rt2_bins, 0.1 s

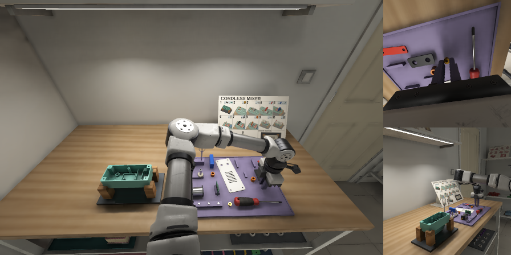R 536 -421 40, 1 0 -100, -98 21 -1, 13. Base. Camera 255 -22 637, 78 -19 -60, -24 -97 0

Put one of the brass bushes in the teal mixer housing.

0 133 146 135 128 129 138 254 128 128 128
